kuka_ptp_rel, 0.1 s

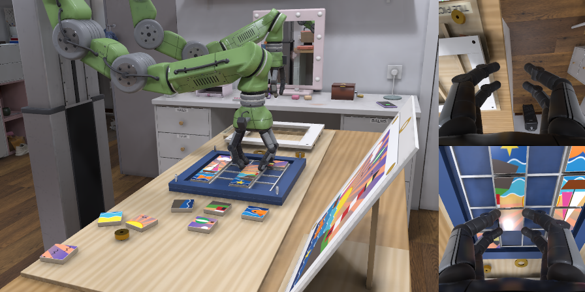R joints -5 15 33 53 135 127 -39, 581 -149 44, 0 0 -100, -100 0 0, 34, tips 18 -25 146, 18 25 146, -18 25 146, -18 -25 146. L joints 30 6 45 65 112 157 -13, 485 426 124, 0 0 -100, 10 100 0, 39, tips 18 27 147, 18 -28 146, -18 -28 146, -18 28 147. Torso joints 790. Base. Camera 884 -1132 400, -36 89 -29, 93 36 -3

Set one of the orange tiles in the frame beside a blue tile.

R: PTP_REL {A1 0.08, A2 -0.25, A3 1.25, A4 -0.11, A5 -1.58, A6 1.85, A7 -0.78}
R: GRIP(40.3)
R: SET_index({index_x 0.0, index_y 0.0, index_z 1.0})
R: SET_ring({ring_x 0.0, ring_y -1.6, ring_z 0.9})
L: PTP_REL {A1 0.02, A2 -0.09, A3 0.09, A4 0.03, A5 -0.03, A6 0.04, A7 -0.05}
